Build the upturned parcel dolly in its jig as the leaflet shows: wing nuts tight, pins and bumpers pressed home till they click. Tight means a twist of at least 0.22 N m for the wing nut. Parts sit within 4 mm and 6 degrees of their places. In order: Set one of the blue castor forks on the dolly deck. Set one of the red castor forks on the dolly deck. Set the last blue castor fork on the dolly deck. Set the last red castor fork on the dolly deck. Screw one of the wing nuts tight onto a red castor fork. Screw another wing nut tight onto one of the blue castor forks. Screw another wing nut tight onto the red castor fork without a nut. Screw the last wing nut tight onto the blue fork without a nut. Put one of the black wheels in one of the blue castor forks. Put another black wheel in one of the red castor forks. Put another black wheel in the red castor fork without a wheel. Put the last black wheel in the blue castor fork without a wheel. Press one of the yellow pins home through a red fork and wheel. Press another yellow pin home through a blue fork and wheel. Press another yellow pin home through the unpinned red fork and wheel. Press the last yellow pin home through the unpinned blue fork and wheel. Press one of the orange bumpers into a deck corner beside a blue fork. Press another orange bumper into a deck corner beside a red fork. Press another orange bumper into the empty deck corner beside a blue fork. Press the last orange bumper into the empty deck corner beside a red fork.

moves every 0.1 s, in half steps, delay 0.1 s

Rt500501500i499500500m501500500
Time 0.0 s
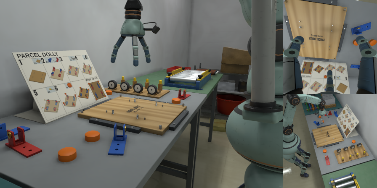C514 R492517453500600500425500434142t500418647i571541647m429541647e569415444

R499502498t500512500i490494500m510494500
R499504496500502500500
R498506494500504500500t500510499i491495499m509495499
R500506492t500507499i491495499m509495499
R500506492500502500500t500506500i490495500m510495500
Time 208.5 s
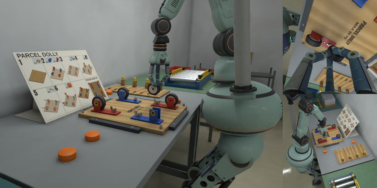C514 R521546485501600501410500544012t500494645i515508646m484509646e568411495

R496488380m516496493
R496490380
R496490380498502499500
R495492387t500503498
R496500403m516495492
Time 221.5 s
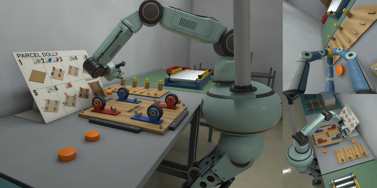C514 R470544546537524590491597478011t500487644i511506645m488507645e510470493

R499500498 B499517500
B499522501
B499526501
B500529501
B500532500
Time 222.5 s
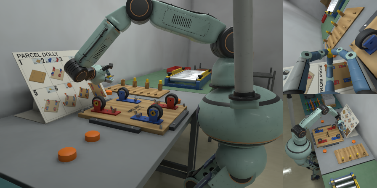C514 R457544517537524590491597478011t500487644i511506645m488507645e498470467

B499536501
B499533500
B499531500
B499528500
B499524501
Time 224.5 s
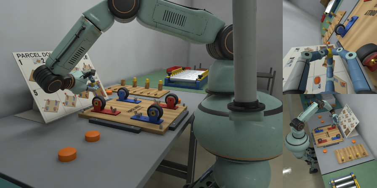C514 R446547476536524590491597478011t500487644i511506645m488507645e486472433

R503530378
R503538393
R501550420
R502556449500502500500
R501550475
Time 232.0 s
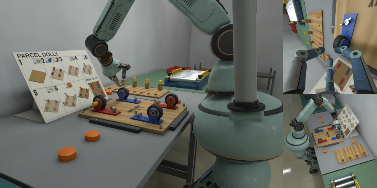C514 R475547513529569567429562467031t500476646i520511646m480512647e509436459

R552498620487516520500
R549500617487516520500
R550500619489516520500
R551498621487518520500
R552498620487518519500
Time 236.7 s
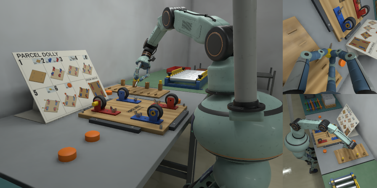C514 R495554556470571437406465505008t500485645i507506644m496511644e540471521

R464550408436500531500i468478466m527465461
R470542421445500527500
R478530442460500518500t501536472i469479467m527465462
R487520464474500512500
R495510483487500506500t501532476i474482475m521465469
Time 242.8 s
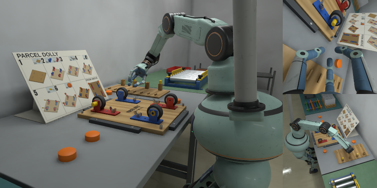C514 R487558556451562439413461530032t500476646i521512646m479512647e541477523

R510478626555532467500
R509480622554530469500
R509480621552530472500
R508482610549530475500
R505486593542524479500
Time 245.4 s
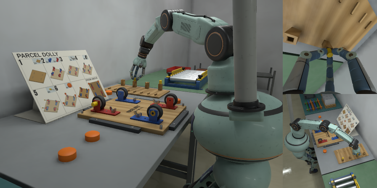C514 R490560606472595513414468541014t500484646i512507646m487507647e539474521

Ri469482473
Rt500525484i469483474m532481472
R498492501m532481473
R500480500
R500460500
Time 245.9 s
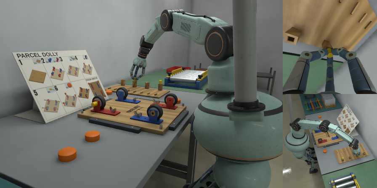C514 R490559606472595513414469541011t500486645i512506646m488507646e539474521

R500436500497504503500t500528481i466481468m535479467
R506422492489508505500t500524485i469483474m532481473
R515428475479516508500t500526483i468482472m534480470
R528452454467522510500t500529480i465480467m537478465
R540480432457528511500t500532476i462479461m539476459
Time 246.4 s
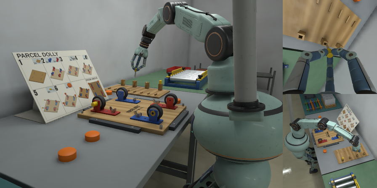C514 R492542602468595506420470552011t500486645i511506645m488507646e541466519

R550504416451534510500t500533474i460478458m540476456
R557518404448536507500
R558524401447532503500t500533475
R560526399444532502500
R558528399445530498500
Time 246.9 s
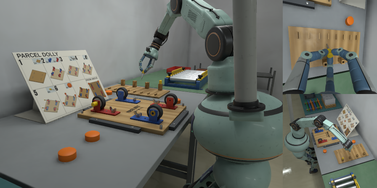C514 R506544578459588475442496582011t500487644i511507645m488508646e549454516

R559528397444530494500
R560526399443528490500
R559528397442526488500
R559530397442524486500
R558528399441520484500
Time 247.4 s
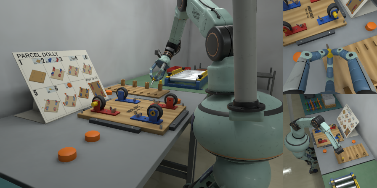C514 R522550550454571446467543584011t500487644i511507645m488508646e556451516

R559528397440518480500
R558528399443516477500
R557530397443514475500
R557530397442510473500
R552530409448506474500
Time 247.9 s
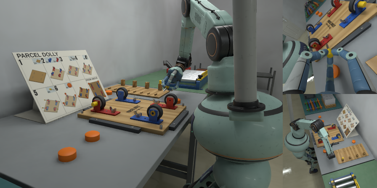C514 R538557522455544423493585552011t500487644i511507645m488508646e562456521

R544534422455504476500
R531532443465502481500
R516524470478500488500t500528481i464480466m537477463
R508516485490498495500t500523486i469483475m532479472
hold
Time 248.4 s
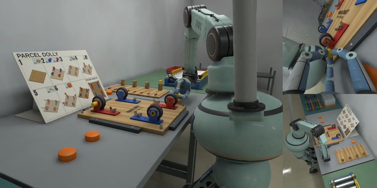C514 R547564506458525413510597523011t500487644i511507645m488507646e566468526

Rm532480472
hold
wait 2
R498500501498500499500
R493500498
R491500497498498501500
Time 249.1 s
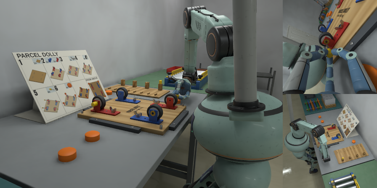C514 R547564506459524412510597522011t500486645i511506645m488507646e566469527

R491498497498498501500
R492498494
R495500491498500501500
R497500488
R495500489
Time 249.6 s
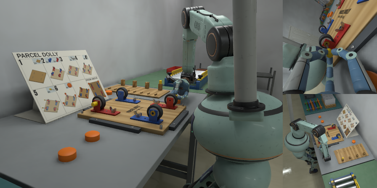C514 R544564504460523411510597520011t500486645i511506645m488507646e564470527

R495500489
R495500491
R495500491
R495500489
R495500489
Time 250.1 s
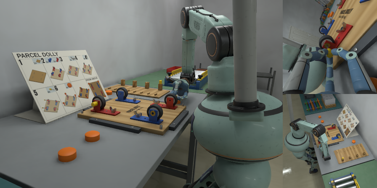C514 R543564501459522411510597520011t500486645i511506645m488507646e563469526

R495500491
R495500489t499527482i466482470m535478466
R494500487t499530478i463480464m538477460
R494500487t499533475i460478459m541475455
R494500487t499533475
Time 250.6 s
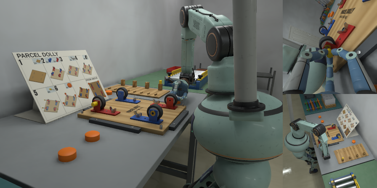C514 R542564499460522411510597520011t500487645i511506645m488507646e562468526

R494500485t499532476
R493500483t499532476
R493500483
R493502483
R491502484
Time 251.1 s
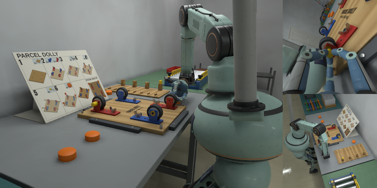C514 R541564496459522411510597520011t500487644i511507645m488507646e561467525

R490500482
R490500482
R490500482
R493500483
R490502480
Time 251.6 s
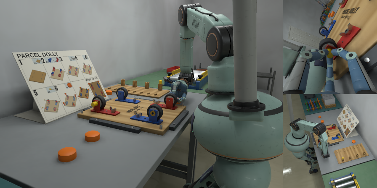C514 R540564494459522411510597520010t500487644i511507645m488507645e560467525

R489502478
R498500499t500532475i462477459m541476457
hold
hold
hold
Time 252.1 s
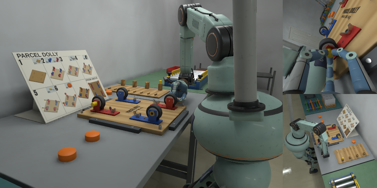C514 R540564493460522411510597520010t500487644i511507645m488507646e559467525

hold
hold
R500500500
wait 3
Rt500530478i463479464m538477462
R498500499t500515492i480489487m520488487
Rt500499500i500500501m500500501
R499500502t500497500i502501500m498501500
R503500512499500498500t500496500i503502500m497502500
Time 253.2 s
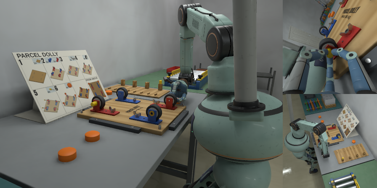C514 R540564494459522411510597520013t500486645i511507645m487508646e559467525

R508500527501500498500t500501499i499500499m502499499
R510496553511500495500t500498500i503501500m499501499
R508492577522500489500t500496501i506503501m496503500
R500486598537500483500t500494502i507503501m494503500
R493482611548500477500t500495502i505503501
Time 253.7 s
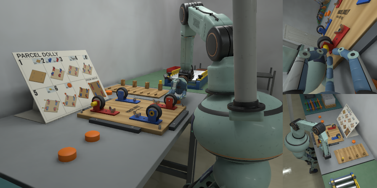C514 R541563505461531414514595528020t500482645i515509645m484510646e561464524

R487478617557500475500t500496501
R481478618562500471500i502501500
R480478615564500470500
R480478615564500470500
R480478615564500470500
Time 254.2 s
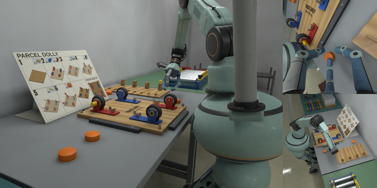C514 R538559537475579444534562571031t500476646i520512646m480512646e557446513

R480480615564500469500
R480482615564500469500
R479484613564498470500
R480486600559498474500
R482488587551500476500
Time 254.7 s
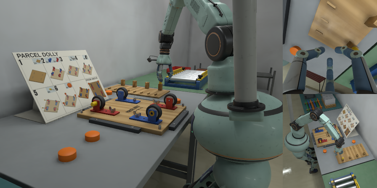C514 R533554570500600498543502590032t500476646i521512646m480512646e549438504

R487492562537500483500
R491498538524498489500
R496502516511498495500
hold
R502502499502500499500
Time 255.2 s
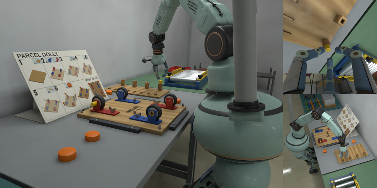C514 R530552586513595527540470587032t500476646i521512646m480512646e544439503

hold
R500500500
hold
hold
R504506499
R506512500500502500500
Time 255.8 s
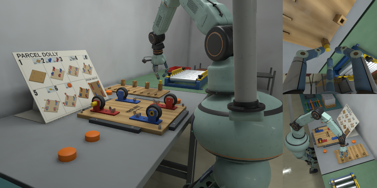C514 R530552586513595528540469586032t500476646i521512646m480512646e543439503

R509520502
R509526502500502500500t500505500i496498500m504498500
R504528501
R502524499500502500500
R500516500t500505500i496498500m504498500
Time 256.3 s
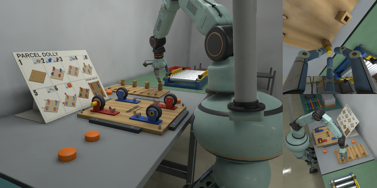C514 R532558586514595528541469586025t500480646i518510646m482510646e543442505

R500508500i496498500
R500504500t500505500i496498500m504498500
Rt500505500i496498500m504498500
Rt500499500i501500500m504498500
Rt500507497i491494496m508495496
Rt500521487i473484481m525485481
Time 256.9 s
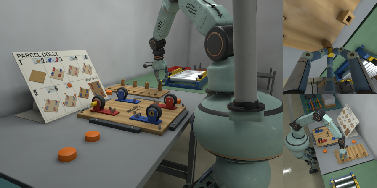C514 R532560586514595528542469585016t500485647i515509647m487508647e543443506

Rt500528481i466480471m532481472
R500496500t500527482i467481472
R500484500t500526483i468481473m531483474
R500468500500498500500t500525484
R500444500501494498500
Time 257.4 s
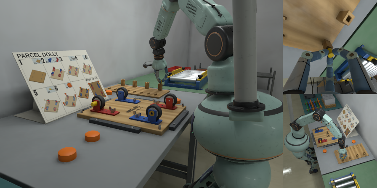C514 R532559586514595527542469586011t500488645i513508646m488507645e543442506

R501426496502486493500
R499422484504468484500t500527483i467479471m532482472
R498430465507450475500t500525484i468480473m531483474
R497454440508436464500
R497476421508426456500
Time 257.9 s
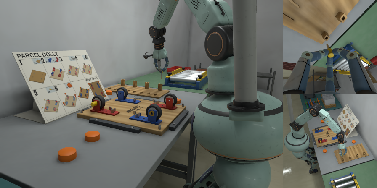C514 R532541582517592534517463591011t500488645i513508646m488507645e545431495

R495492407504422449500
R496500403502424445500
R498502402501428441500t500526482i466479470m532482472
R498502401500428437500t500526483i467480471
R498502401498432432500i467479470
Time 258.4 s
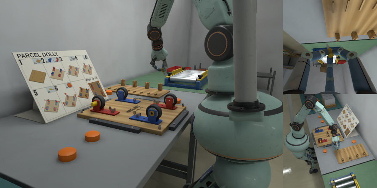C514 R532537558527579555438471573011t500488645i513508646m488507645e542420477

R497504405498436430500t500530479i463478465m536481467
R496504403495438426500t500532475i461476459m538479461
R497502405492444425500t500534474i459475456m540478458
R498502402491448421500m539478459
R499502404493452421500t500533475
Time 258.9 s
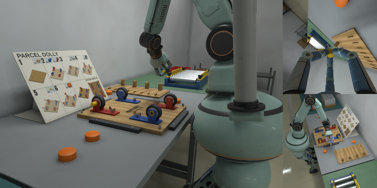C514 R531537532535560572407528522011t500488645i513508646m489507645e534419466

R499504404492456417500
R498504402489462415500
R496504403488468416500
R496504401489474422500
R491508394492482438500
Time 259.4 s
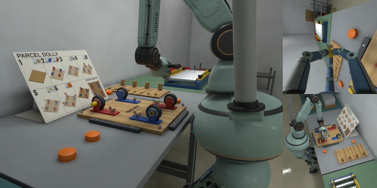C514 R530537506540536584452587485011t500488645i513508646m489507645e516428454

R484512392495490456500
R475516388496496474500
R467522381497500488500
R462524380
R458526379
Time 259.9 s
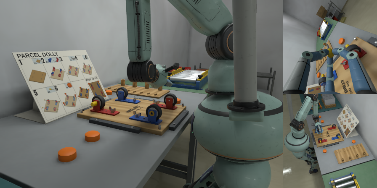C514 R525539476541524588490597478011t500488645i513508646m489507645e505438429

R457528383
R456528380
R456526382
R456530380
R461538391
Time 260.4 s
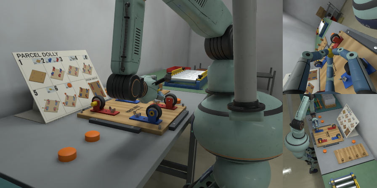C514 R514546443541524588490597478011t500488645i513508646m489507645e503447407

R465546404
R473556431
R482562453
R491552476
R497540490
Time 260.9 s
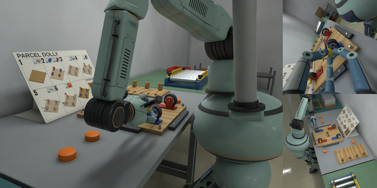C514 R506558421542524588490597478011t500488645i513508646m489507645e501463393

R500522500
hold
hold
hold
Ri460475455m540479459
hold
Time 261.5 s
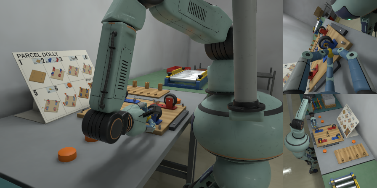C514 R506563420542525587489597478011t500488645i513508646m489507645e500468392

hold
R496500501
R493502504500502500500
R492502507501504502500
R492500507502504501500
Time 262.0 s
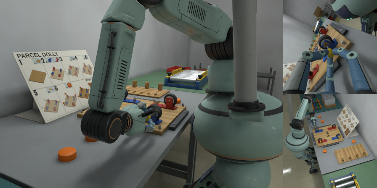C514 R505563420543525587489597478011t500488645i513508646m489507645e500468392

R493500506
R498500509500502500500
R503500510
R505500511
R505500511
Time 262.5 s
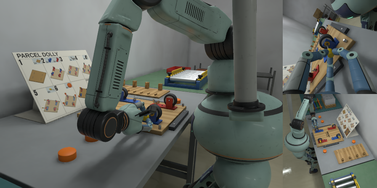C514 R504563422545524586488597479011t500488645i513508646m489507645e498468394

R505500509
R505500509t501532476
R505500511
R505500511
R505500509
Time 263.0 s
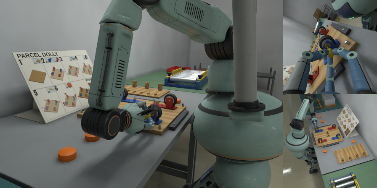C514 R506563425545524586488597479011t500488645i513508646m489507645e498467396

R505500511
R506500513
R506500513
R505500511
R506500513
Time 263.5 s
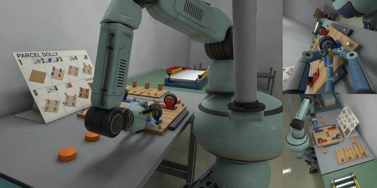C514 R507564428545524586488597479011t500488645i513508645m489507645e498467397

R506500515
R509500516
R508500519
R508500519
R508500519
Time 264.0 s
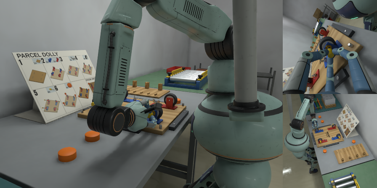C514 R508563429545525586488597479010t500489645i513508645m489507645e497466398

R508500521
R508500519
R508500519
R508500519
R508500519
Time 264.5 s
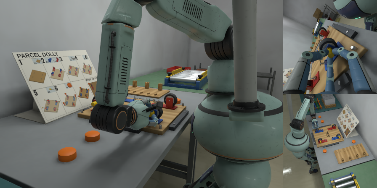C514 R509563432545525586488597479010t500489645i513508645m489507645e497465399

R509500522t500533475i459476458m538477460
R501500502500500500500
hold
hold
hold
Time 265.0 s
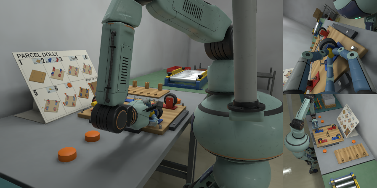C514 R509563432545525586487597479010t500489644i513508645m489507644e497465399

hold
hold
R501500502
hold
hold
hold
R500500500
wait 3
Rt500532476i461476461m538478462
R501500502t500517490i478487485m521488485
R499500504t500499500i499500500m501500500
Rt500498500i501501500m498501500
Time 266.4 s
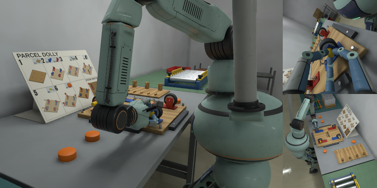C514 R509563432545525586487597479012t500488645i513509646m489507645e497465399

R499500502t500496500i503502500m497502500
R494500493t500494500i504502499m495502500
R485500479499500502500t500495501i502501500m496502501
R469500465491500511500t500484501i513507500m486507501
R451500456481502520500t500480502i516509501m482509502
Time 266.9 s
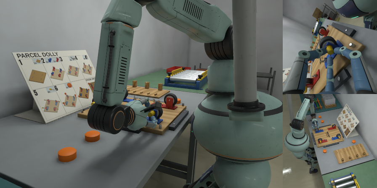C514 R507563429544527586486596477024t500481645i518511646m484510645e497465398

R433500457466508533500t500483501m485508501
R420500463453512545500
R412498470443516554500i503501500m496502500
R413498476439520556500
R413500476435524555500
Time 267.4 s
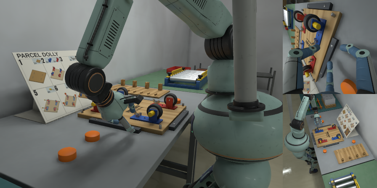C514 R486565418533572561449568447061t500462647i533520647m467519647e502449407

R414500478434526553500
R421500482440524545500
R433500485446522537500
R453502489461516524500
R469502495475510514500
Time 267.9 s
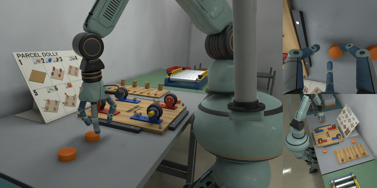C514 R465565412504600509420509441062t500461647i534519647m466519647e509434425

R487502498488504508500
R498502499495500504500
hold
hold
hold
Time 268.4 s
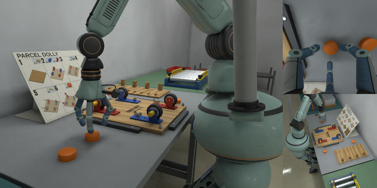C514 R462566411500600500418500443062t500461647i534519647m466519647e510433429

R499504498
R499512496
R499522496
R499528496t500505500i496498500m505498500
R499526498
R499522498t500505500i496498500m505497500
